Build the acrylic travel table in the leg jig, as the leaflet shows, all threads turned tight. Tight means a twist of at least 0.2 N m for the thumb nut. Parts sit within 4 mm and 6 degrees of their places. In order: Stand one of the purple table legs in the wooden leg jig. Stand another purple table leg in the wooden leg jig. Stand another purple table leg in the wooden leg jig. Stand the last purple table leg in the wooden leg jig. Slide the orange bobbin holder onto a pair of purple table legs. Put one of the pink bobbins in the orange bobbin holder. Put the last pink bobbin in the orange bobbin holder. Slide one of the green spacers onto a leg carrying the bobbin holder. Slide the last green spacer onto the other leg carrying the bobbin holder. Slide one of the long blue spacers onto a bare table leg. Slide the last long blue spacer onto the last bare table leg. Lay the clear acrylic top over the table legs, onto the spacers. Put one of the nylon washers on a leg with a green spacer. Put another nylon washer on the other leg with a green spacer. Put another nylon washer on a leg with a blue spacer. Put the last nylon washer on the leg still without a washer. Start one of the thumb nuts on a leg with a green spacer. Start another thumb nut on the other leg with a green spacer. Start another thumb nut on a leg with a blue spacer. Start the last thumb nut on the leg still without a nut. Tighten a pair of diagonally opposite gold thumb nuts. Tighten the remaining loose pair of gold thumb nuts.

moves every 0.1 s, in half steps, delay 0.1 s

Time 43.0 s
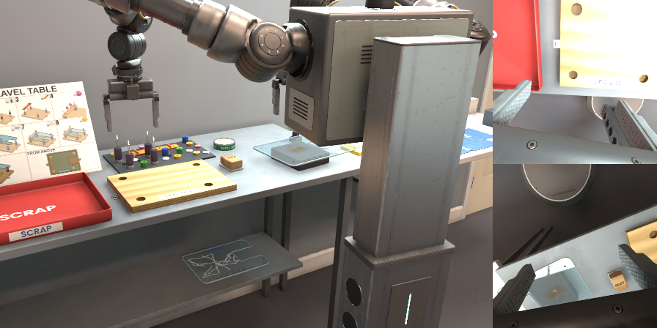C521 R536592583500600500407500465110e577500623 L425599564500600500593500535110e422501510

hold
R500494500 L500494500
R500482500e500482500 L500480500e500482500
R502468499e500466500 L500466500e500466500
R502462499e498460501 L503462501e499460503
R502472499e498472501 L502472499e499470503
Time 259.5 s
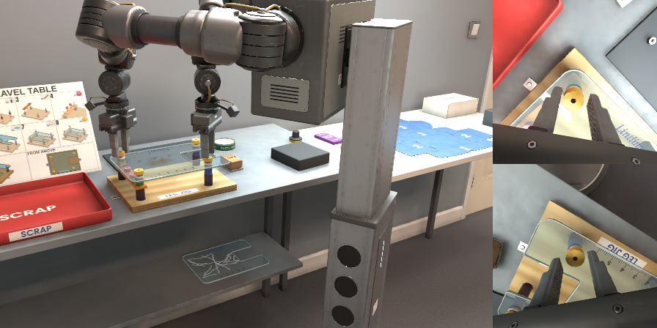C521 R474626583500600500477500403034e477518630 L409628592500600500545500589034e418530539

R500512500
hold
R500500500
hold
hold
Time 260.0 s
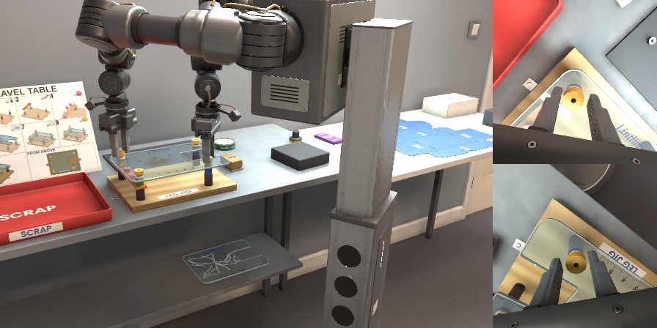C521 R474628583500600500482500402034e477520631 L408628592500600500545500589034e418530539

R500500500500500500485 L500500500500498500484
hold
hold
hold
hold
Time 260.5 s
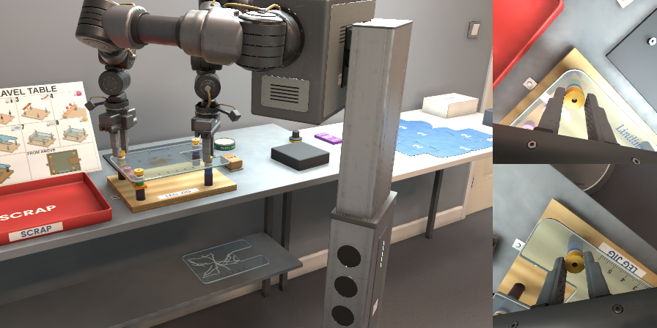C521 R474628583500600500482500402023e477520631 L408628592500600500544500590025e418530539

R500500500500500500494
R500502500500526500500 L500502500500526500492
R500504500500570500500e498528516 L500504500500570500500e505482508
R501506502500606500500e499550532 L500506500500606500500
R501506502500622500500 L500506500500620500500e505482508
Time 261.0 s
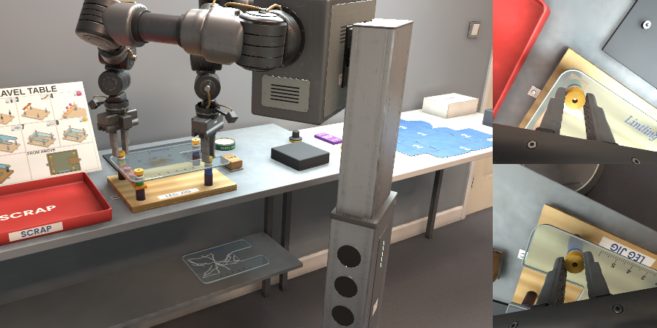C521 R474628583500600501445501417023e477525633 L408628592500600500576500565025e419527540

R501506502500624500500 L501506502500620500500e502492503
R500506500500624500500 L501506502500622500500e500500500
R500506500500624500500 L501506502500622500500e499504503
R501506502500624500500 L501506502500622500500e500502500
R501506502500622500500e502518506 L501506502500620500500e499502498
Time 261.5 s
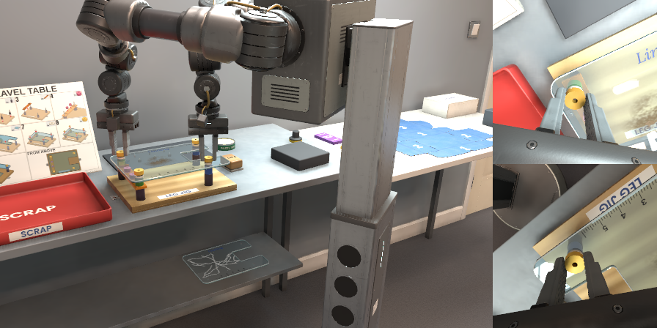C521 R474628583500600501400500508023e477532637 L408628592500600500594500466025e419525541

R501506502500624500500 L501506502500620500500e499508498
R499506503499624498500 L500506500500622500500
R501506502499624498500e502520506 L500506500500620500500e500502500
R501506502500624500500 L501506502500622500500e498504497
R501506502502624499500e502498496 L501506502500622500500e499506498
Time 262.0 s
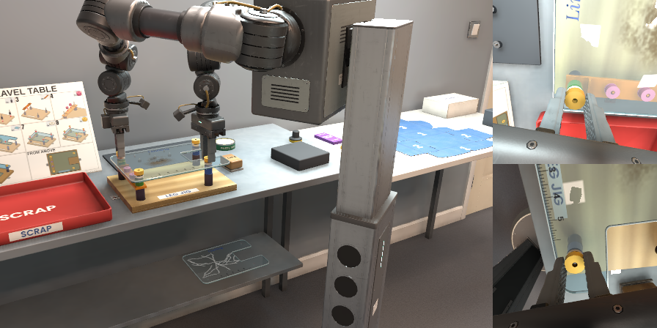C521 R474628583500600499459500591023e477536639 L408628592500600500517500401025e419525541

R501506502501624497500e498492494 L501506502500620500500e499504498
R501506502501626497500 L501506502500622500500e499502498
R501506502500622500500e499506498 L501506502500620500500e499502498
R501506502500622500500e500500496 L501506502500620500500e499506498
R501506502502622499500 L500506500500620500500e498506497
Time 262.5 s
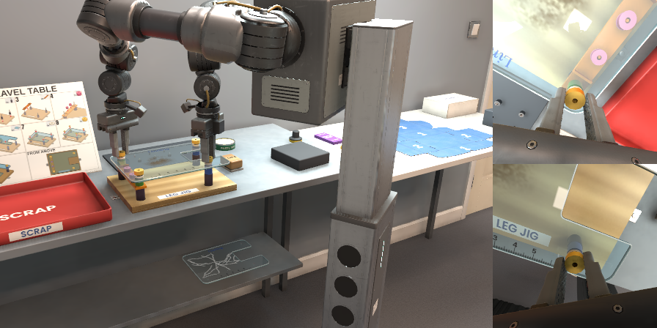C521 R474628583499600499560501580023e477534639 L408628592500600500423500436025e419525541

R500506500501624497500e501506497 L500506500499622498500e499500498
R501506502499624498500e500498496 L500506500499620498500e500502500
R501506502500622500500 L500506500500620500500e499502498
R501506502500624500500e500510500 L500506500500622500500e499502498
R500506500501622497500e500500493 L500506500499620498500e499504498
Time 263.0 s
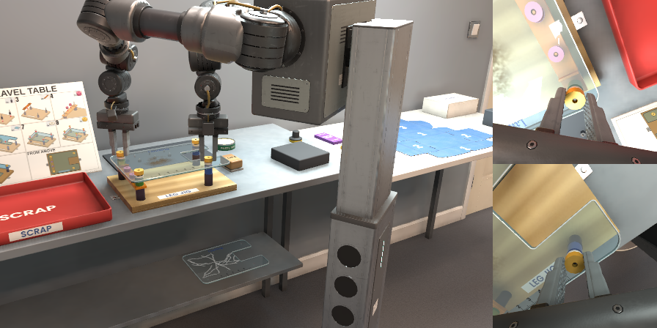C521 R474628583499600499599501487023e477535638 L408628592500600500406500535025e419525541

R501506502499624498500 L500506500499622498500
R501506502499626498500 L500506500500622500500
R501506502500614500500e500520500 L500506500500610500500
R500506500499596498500e497502492 L500506500500594500500
R500506500499566498500e497484492 L500504500500564500500
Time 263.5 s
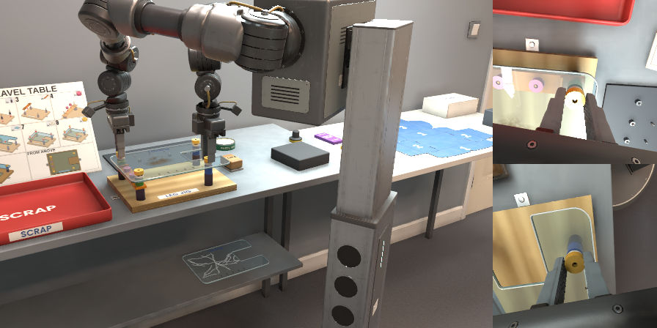C521 R474628583499600500550501413023e477537639 L408629592500600500469500595025e420522542

R501506502501534497500 L500504500500532500500
hold
hold
R501504502500500500500
hold
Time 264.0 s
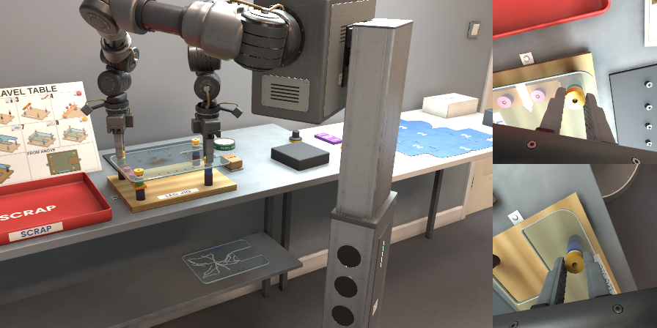C521 R474628583499600500530500404023e477534638 L408629592500600500490500599025e421520544

hold
R501504502502500499510 L500504500498500501510
R501504502502500499508 L500504500498500501507
hold
R500502500
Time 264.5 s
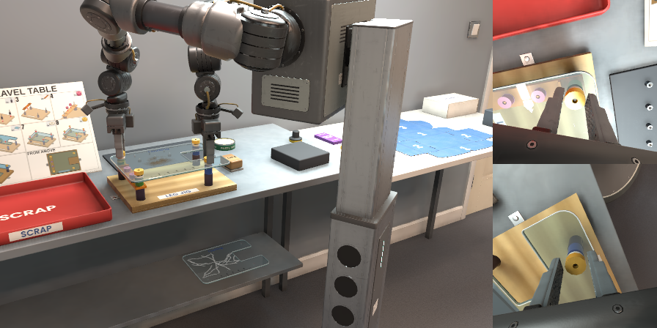C521 R474629583500600500529501404031e477534638 L408629592500600500490500600033e421520544

R499500498500492500500 L500500500500490500500
R502498499500452500500 L503498501500450500500
R500494500500406500500 L503496501500406500500
R500496500500382500500e498472494 L500496500500382500500
R500498500500376500500 L497498499500376500500
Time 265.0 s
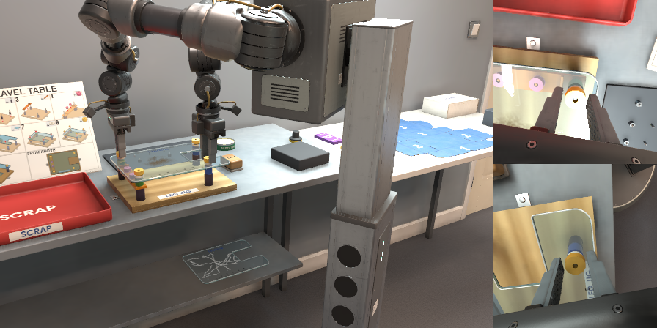C521 R474628583500600500574500432031e477531637 L408628592500600499441500581032e420524542

R500500500500374500500 L500500500500374500500
R500500500500374500500e500476488 L500500500500374500500
R500500500500374500500 L501500502501374502500
R502500499500374500500 L500500500501374502500
R500500500500374500500e500496500 L500498500500374500500
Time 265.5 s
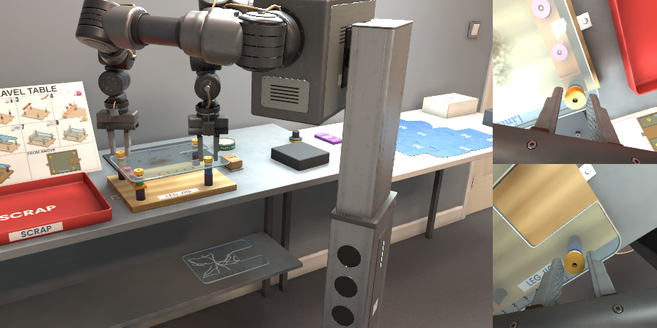C521 R474628583500600500594500534031e477525634 L408628592500600500401500485032e418532538

R502500499499374498500 L502500499500374500500
R500500500500376500500e499502503 L500500500500376500500e495514496
R501500502500374500500e499504503 L500502500500376500500e500504496
R500500500500372500500 L501500502500374500500e499500503
R500500500500374500500e499504503 L503500501500376500500e498500501
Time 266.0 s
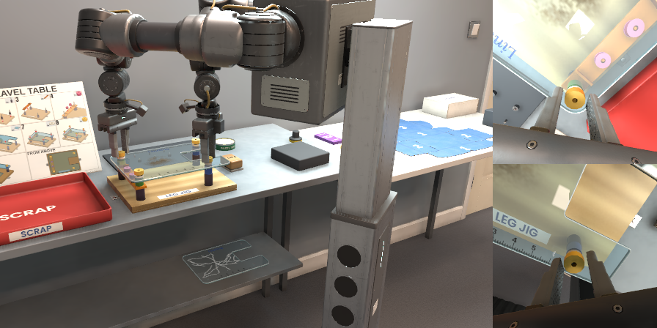C521 R474629583501600500513500599031e477525634 L408629592500600500468500405032e417535536

R500498500500376500500 L500498500500374500500e498502501
R500500500500376500500e501496497 L500500500500374500500e502498503
R500500500500374500500e501504502 L500502500500374500500e502502503
R500500500500376500500 L500500500500376500500e499496503
R500500500500374500500e499502503 L500498500500374500500e500500500
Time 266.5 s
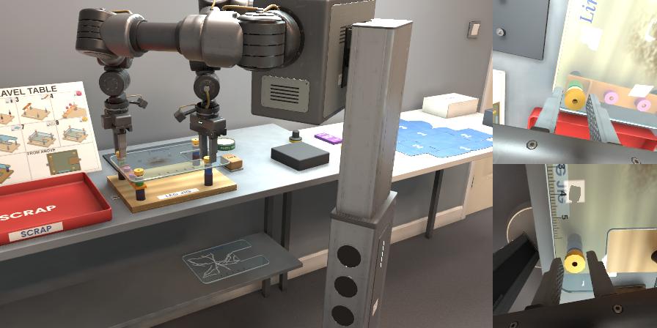C521 R474628583500600500418500558031e477525634 L408629592500600500569500428032e417535537

R500500500500374500500e499506503 L502498499500374500500e499500498
R502500499500374500500 L502500499500374500500e500500500
R501500502500374500500e500500500 L500502500500374500500e500504500
R500500500500374500500e499502503 L501500502500374500500e499500503
R500500500499378498500 L500500500500378500500e500504500
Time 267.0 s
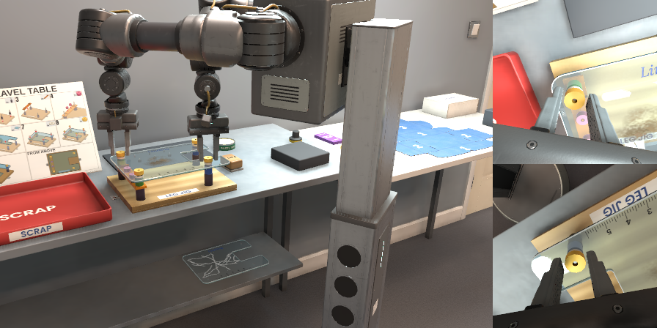C521 R474628583500600501411500454031e477526634 L408629592500600500596500528032e417536537

R500500500500392500500 L500498500500394500500e500498500
R500500500500416500487 L500500500500416500487
R502500499500452500500 L502500499500452500500e500502500
hold
R501500502500496500500 L500500500500496500500
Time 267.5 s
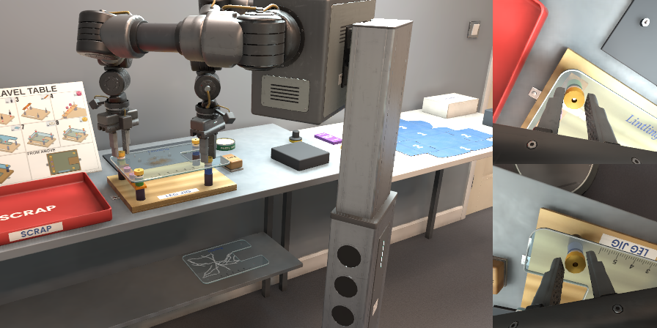C521 R474628583500600500453500412023e477523632 L408628592500600500563500578025e417536537

R501500502
hold
R500500500500508500494 L500500500500508500492
R500504500500546500500 L500502500500546500500
R500506500500588500500 L500506500500590500500e501478509
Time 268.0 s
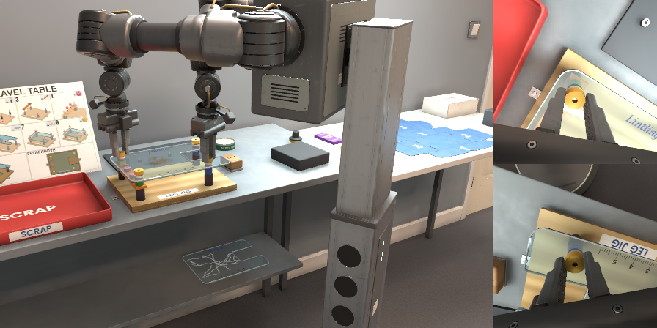C521 R474628583500600500450500414023e477523633 L408628592500600500566500575025e417536537

R501506502500612500500 L500506500500614500500
R501506502500618500500 L500506500498620501500
R501506502499620498500 L500506500498620501500
R499506503499620498500 L500506500500620500500
R501506502500620500500 L500506500500620500500e508472512
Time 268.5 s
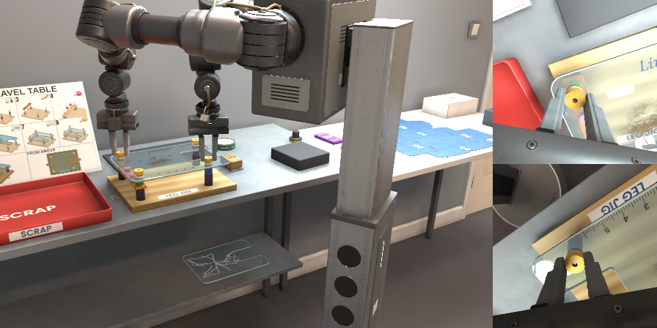C521 R474628583500600500400500502023e477530636 L408629592500600500597500477025e418529539

R501506502502618499500 L500506500500620500500e506482513
R501506502500620500500 L500506500498622501500e504492509
R498506501499620498500 L500506500500620500500e501498502
R500506500499618498500e500510504 L501506502500618500500e501502502
R501506502500618500500e499498498 L501506502500618500500e500504500
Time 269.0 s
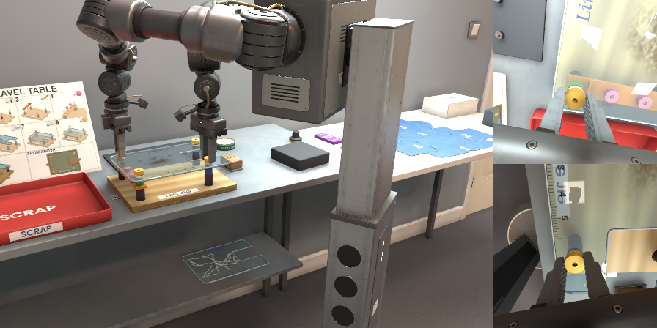C521 R474628583500600500450500586023e477535638 L408629592500600500530500405025e419526540

R501506502500618500500 L500506500500620500500e499502498
R501506502502618499500e501512502 L500506500500620500500e499502498
R501506502501620497500e501498494 L500506500500620500500e500500500
R501506502499618498500 L500506500500618500500e500502500
R501506502500618500500 L500506500500620500500e499506498
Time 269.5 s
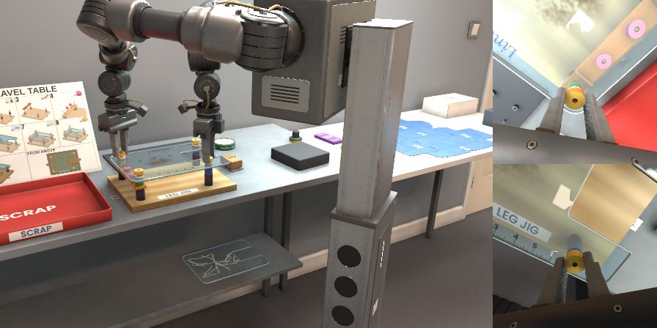C521 R474628583500600499547501588023e477535639 L408629592500600500433500426025e419525541

R500506500502620499500e501502494 L500506500500620500500e500502500
R498506501501618497500e499494491 L500506500500618500500e500504500
R501506502499618498500 L500506500500620500500e499508498
R501506502500620500500e499506498 L500506500500620500500
R501506502502620499500e497498495 L500506500500620500500e500502504
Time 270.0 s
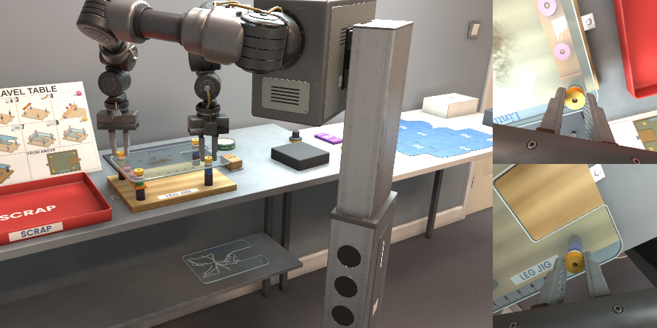C521 R474629583499600499599501516023e477535639 L408629592500600500401500510025e419526540

R501506502501618497500 L500506500498618501500e500504504
R500506500499620498500e500510500 L500506500500620500500e499504498
R500506500499618498500e498498497 L500506500500620500500
R501506502500616500500 L500506500500618500500
R501506502500600500500 L500506500498600501500
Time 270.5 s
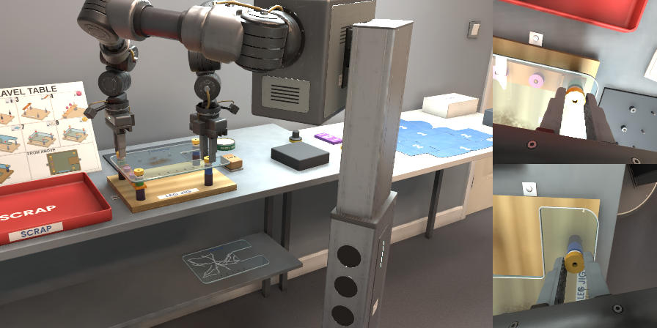C521 R474629583499600500565500424023e477535638 L408629592500600500458500591025e420525541

R501506502499580498500e500516500 L500506500498580501500
R499506503499546498500 L500506500499546498500
L500506500499518498500
R500506500502504499500
hold
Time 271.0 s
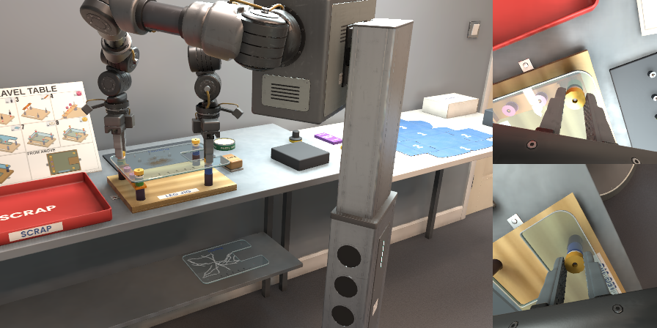C521 R474629583499600500524500403023e477536639 L408629592500600500504500600025e421521544

hold
hold
R501506502499500498510 L500506500500500500510
R501506502499500498508 L500506500500500500507
hold
hold
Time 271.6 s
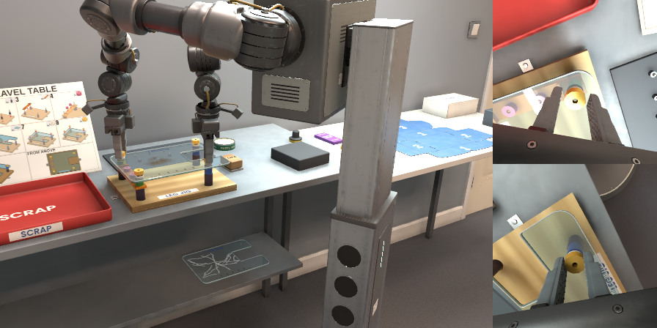C521 R474629583500600500523500403033e477537639 L408630592500600500505500600032e421521544

R500498500501474502500 L500496500500474500500
R500494500501428502500 L502492499500426500500
R500494500500390500500 L502494499500390500500
R499498498499378498500e499472491 L500498500500378500500
R500500500500374500500 L498500501500374500500
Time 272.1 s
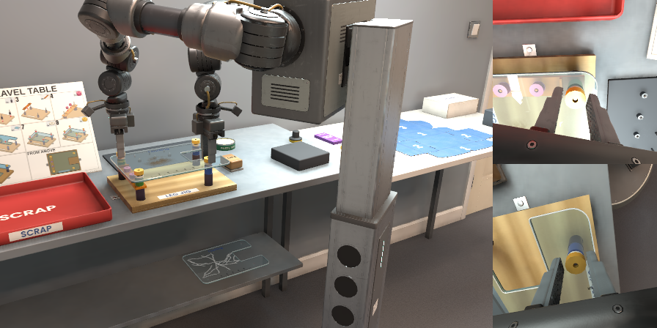C521 R474629583500600500569500428031e477533638 L409629592500600500453500588032e419525541

R500500500500374500500 L498500501500374500500
R500498500500374500500 L500500500500374500500
R502500499500374500500e499472487 L502500499500374500500
R500500500500374500500 L502500499500374500500
R500500500500376500500 L501500502500376500500
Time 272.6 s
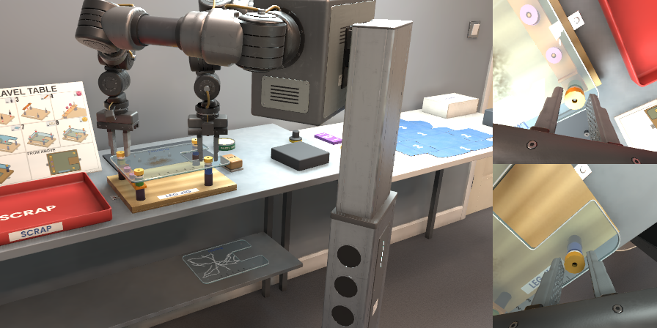C521 R474629583500600500596500528031e477527635 L408628592500600500400500499032e417533537

R500500500500376500500e501500502 L500502500500376500500e498522497
R501500502500376500500 L500500500500376500500e498510497
R501500502500374500500e500496500 L500500500500374500500e498498501
R501500502500374500500e500502500 L501500502500374500500
R502500499500374500500 L502500499500376500500e498500501
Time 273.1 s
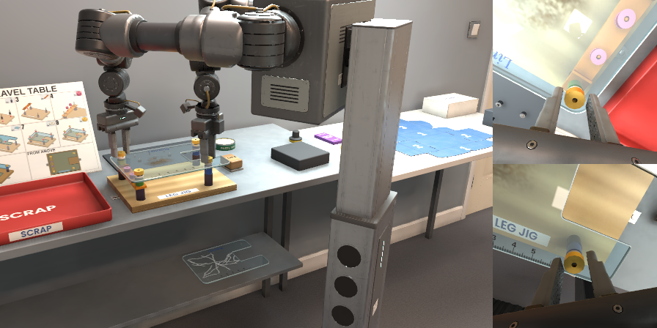C521 R474629583500600500519500598031e477526634 L408629592500600500455500411032e417536536

R500500500500376500500e499506503 L500500500500376500500e500498500
R500500500500374500500 L500500500500374500500e499496503
R500500500500374500500e500500500 L501500502500372500500e501502502
R500500500500374500500e500508504 L501500502500374500500e501504502
R500500500500374500500 L500500500500374500500e499500503
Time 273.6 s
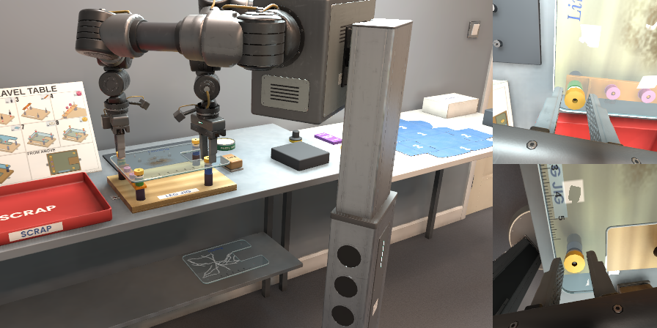C521 R474629583500600501422500563031e477526634 L408629592500600500558500419032e417536537

R500500500499376498500e499494498 L500500500500376500500e498500501
R500500500500374500500e501502502 L500500500500376500500e504498502
R502500499500374500500 L502500499500374500500e502500499
R500500500500374500500e499506503 L502500499500374500500e499502498
R500498500500386500500e500506504 L500498500500386500500e502492503
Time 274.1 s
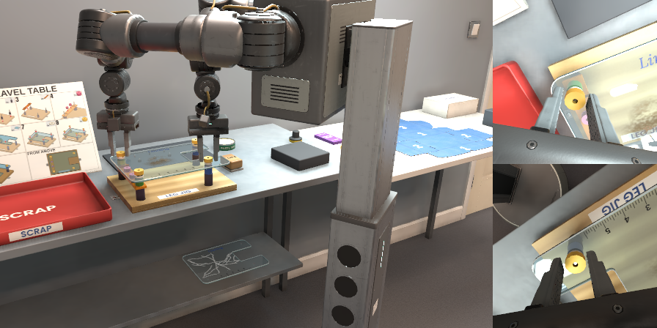C521 R474629583500600501405500470031e477526634 L408629592500600500600500503032e417536537

R500500500500404500500 L500500500500404500500
R501500502500434500487 L500498500500434500487
R501500502500468500500 L502500499500468500500
hold
R500500500
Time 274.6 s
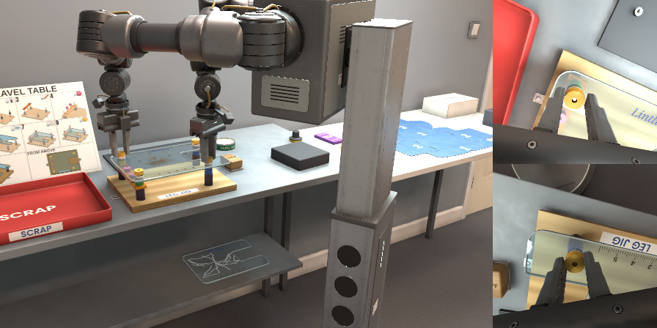C521 R474629583500600500448500415023e477526634 L408629592500600500574500568025e417536537

R500502500500524500500 L500502500500526500500
R500504500500568500494 L500506500500572500492e500482507
R500506500500602500500 L500506500500610500500
R500506500500614500500 L500506500500624500500
R500506500500618500500 L500506500497628499500
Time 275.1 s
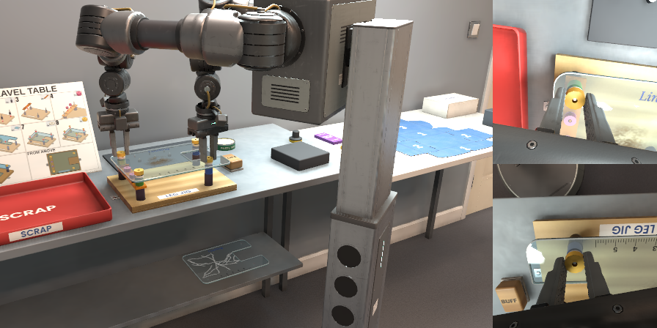C521 R474629583500600501414500449023e477529635 L408629592500600501598500522025e418532538

R500506500500618500500 L500506500498626501500e508472516
R500506500500618500500 L500506500500626500500
R501506502500618500500 L500506500500628500500
R499506503500620500500 L500506500500628500500e503490505
R499506503500618500500e501504502 L500506500500626500500e501500502
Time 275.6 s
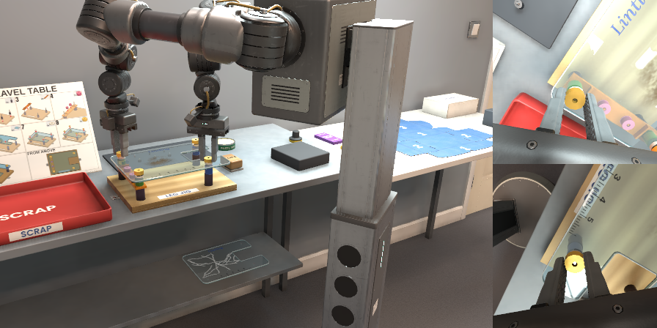C521 R474629583500600501407500536023e477534637 L408629592500600501572500431025e419526540

R501506502500618500500e501498497 L500506500500626500500e500502500
R500506500500618500500 L500506500500628500500e501502502
R500506500500618500500e502510499 L500506500500628500500e500502500
R501506502500618500500e501498494 L500506500500626500500e499504498
R501506502500618500500 L500506500500628500500e500504500
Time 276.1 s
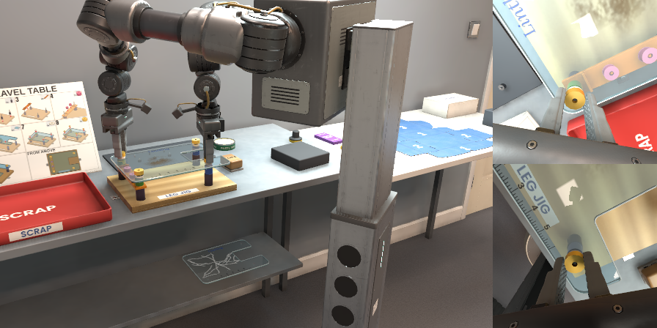C521 R474629583500600500492500600023e477535638 L408629592500600500462500407025e419526541

R501506502501618497500e502512503 L500506500500628500500e500502500
R501506502501618497500e500496493 L500506500500626500500e499504498
R501506502499618498500 L500506500500626500500e500502500
R501506502500618500500 L500506500500626500500e500502500
R501506502502618499500e501502494 L500506500500626500500e499504498
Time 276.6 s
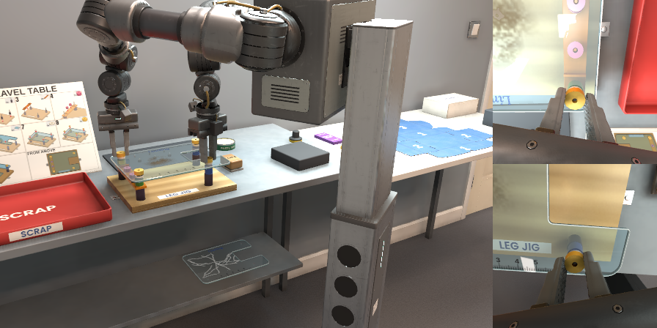C521 R474629583499600499580501560023e477536639 L408629592500600500400500491025e419526541

R501506502501618497500e500496493 L500506500500628500500e499508498
R501506502501618497500 L500506500500628500500
R501506502500618500500e502508499 L500506500500626500500e501502502
R501506502500618500500e498496494 L500508500498628501500
R501506502499618498500 L500508500498618501500
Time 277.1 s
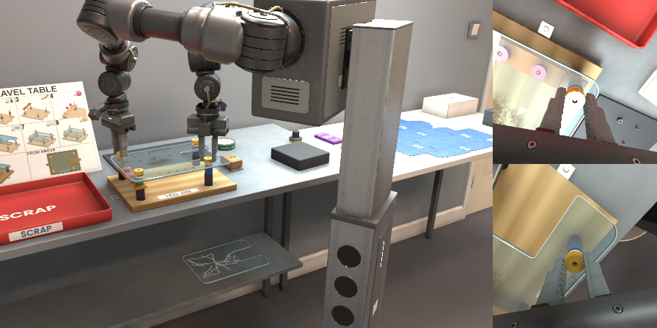C521 R474629583499600499593501464023e477535638 L408629592500600500446500584025e419525541

R501506502501618497500e500514500 L500508500499598498500
R501506502501610497500 L500508500499568498500
R501506502499590498500 L500508500499534498500
R501506502500562500500e500502496
R501506502500532500500 Le498510501
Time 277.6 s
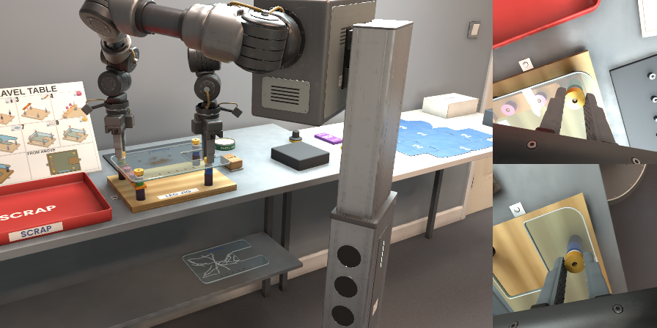C521 R474629583499600500530500405023e477537639 L408629592500600500504500600025e421522543

hold
hold
hold
R501506502501500497510 L500508500500500500510
R501506502501500497508 L500508500500500500507
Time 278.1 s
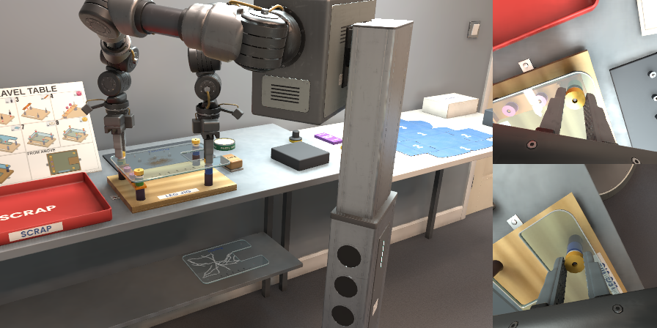C521 R474629583499600500522500402023e477537639 L408629592500600500504500600025e420522543

hold
R498502501500500500500
R500500500501492502500 L500498500500492500500
R502496499501454502500 L503494501500454500500
R502492499500412500500e496474493 L502492499500412500500
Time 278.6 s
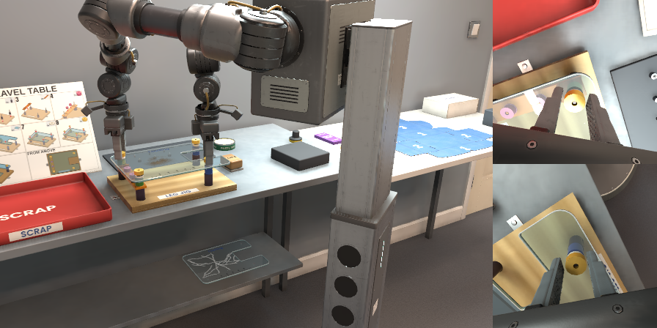C521 R474630583500600500527501404031e477537638 L408630592500600500499500600032e420523542

R499494498500390500500e497472495 L500496500500390500500
R499498498500386500500 L500498500500386500500
R500500500500384500500 L500500500500384500500
R501500502500384500500e499472491 L500500500498382501500
R501500502500382500500 L500500500498382501500
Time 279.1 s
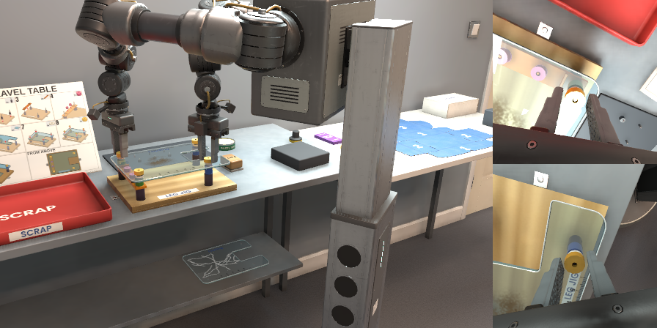C521 R474629583499600500594501466031e477530636 L408629592500600500418500557032e418530539

R500500500500384500500 L501500502500384500500
R502500499500382500500 L500500500500384500500
R501500497500384500500 L500502500500384500500
R500500500500382500500e499498498 L500502500500382500500e498508494
R500500500500382500500 L500500500501384502500
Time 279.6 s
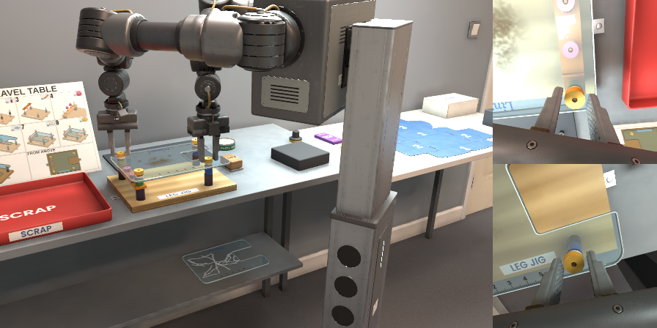C521 R474629583500600500579500562031e477526634 L408629592501600500408501461032e417536537

R501500502500382500500 L502498499498382501500e501496502
R501500502500384500500e500504500 L503500501500384500500e500498500
R500500500500384500500 L500500500500384500500e502496499
R500502500500384500500e500502500 L500502500500384500500e500500500
R498498501500382500500e500504500 L500500500500382500500e498500501
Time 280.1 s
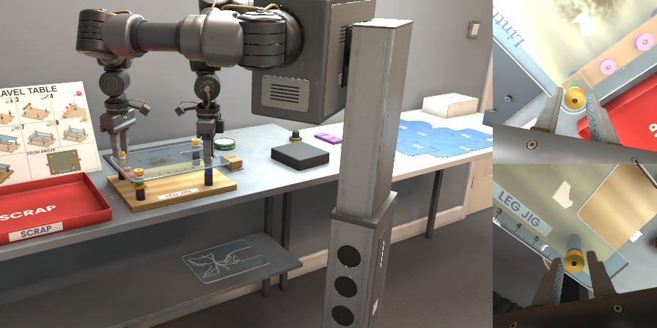C521 R474629583500600500488500599031e477526634 L408629592500600500485500401032e417536537

R502500499500384500500 L501500502500384500500e501500502
R502500499500384500500e500496500 L501498502500384500500e501504502
R500500500500384500500e500504500 L500498500500384500500e499498503
R500500500500382500500 L502500499500382500500
R500500500500386500500e501502502 L500500500500386500500e502498503
